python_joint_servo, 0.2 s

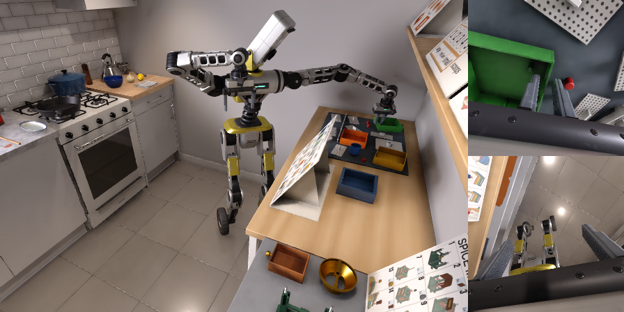R joints 137 44 -106 107 -54 97 -119, 364 -174 1185, 0 0 -100, 0 -100 0, 110. L joints 9 97 -38 49 -76 78 -69, 197 755 931, -19 8 -98, -41 -91 0, 22. Torso joints 429. Base. Camera 1437 -474 1632, -82 21 -53, 25 97 0
right.servo_j([2.389, 0.762, -1.856, 1.864, -0.935, 1.695, -2.085])
right.gripper.move(0.110)
left.servo_j([0.157, 1.692, -0.664, 0.849, -1.330, 1.353, -1.213])
left.gripper.move(0.022)
torso.move(0.429)
base.move(0.000, 0.000, 0.000)

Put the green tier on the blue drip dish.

left.servo_j([0.155, 1.688, -0.667, 0.850, -1.331, 1.347, -1.211])
